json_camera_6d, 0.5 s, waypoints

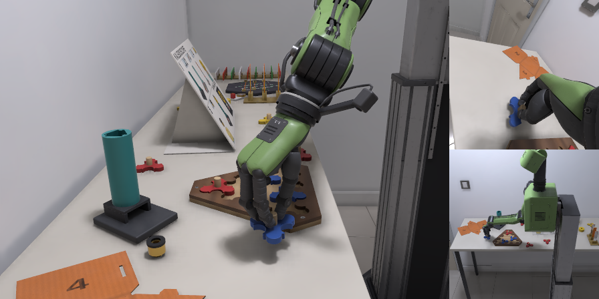R 69 92 561, 7 93 37, -85 25 -47, 5, tips 15 36 124, 23 58 126, 6 55 125, -10 40 59. Base. Camera 344, -4 -94 -35
{"arm": {"position": [0.069, 0.092, 0.561], "rotation": [0.529, 0.280, -0.801, -0.846, 0.251, -0.470], "gripper": 0.005, "thumb": [0.015, 0.036, 0.124], "index": [0.023, 0.058, 0.126], "middle": [0.006, 0.055, 0.125], "ring": [-0.010, 0.040, 0.059]}, "base": [0.000, 0.000, 0.000]}

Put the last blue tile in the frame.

{"arm": {"position": [0.070, 0.073, 0.555], "rotation": [0.517, 0.288, -0.806, -0.854, 0.239, -0.462], "gripper": 0.000, "thumb": [0.016, 0.043, 0.122], "index": [0.022, 0.054, 0.124], "middle": [0.006, 0.053, 0.124], "ring": [-0.010, 0.042, 0.057]}, "base": [0.000, 0.000, 0.000]}
